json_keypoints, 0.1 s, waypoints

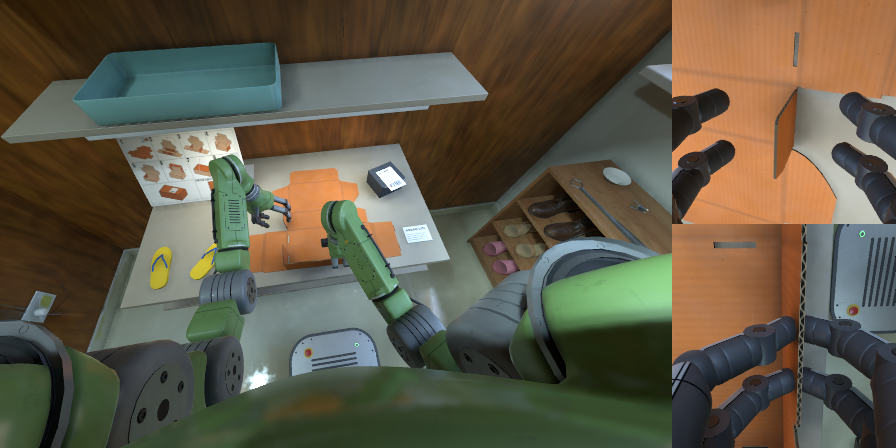R 391 -61 74, 0 0 -100, -100 1 0, 0, tips 19 2 143, 18 14 144, -18 14 143, -18 1 143. L 554 137 110, 1 -29 -96, 1 96 -29, 67, tips 19 41 146, 18 -41 147, -18 -41 146, -18 41 147. Base. Camera 99 -9 784, 51 -7 -86, -14 -99 0
{"right": {"points": [390.7, -61.1, 193.9, 401.2, -61.2, 73.9, 381.2, -61.1, 73.8], "thumb": [18.7, 1.9, 142.9], "index": [18.4, 14.5, 143.7], "middle": [-18.4, 14.1, 143.2], "ring": [-18.4, 1.4, 142.7]}, "left": {"points": [553.3, 171.4, 225.3, 554.8, 178.3, 97.9, 553.7, 95.2, 123.0], "thumb": [18.5, 41.3, 146.4], "index": [18.4, -41.5, 147.0], "middle": [-18.4, -40.8, 146.4], "ring": [-18.4, 41.1, 146.7]}, "base": [0.0, 0.0, 0.000]}

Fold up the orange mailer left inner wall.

{"right": {"points": [390.0, -61.6, 191.1, 401.2, -61.9, 71.2, 381.2, -61.9, 71.0], "thumb": [18.6, 15.8, 134.5], "index": [18.4, -16.5, 124.7], "middle": [-18.4, -11.5, 129.4], "ring": [-18.4, 28.3, 122.8]}, "left": {"points": [518.5, 268.2, 219.9, 518.9, 260.1, 92.6, 517.1, 180.6, 127.2], "thumb": [18.5, 41.2, 146.5], "index": [18.4, -41.8, 146.9], "middle": [-18.4, -41.1, 146.5], "ring": [-18.4, 40.2, 146.4]}, "base": [0.2, 0.3, 0.001]}
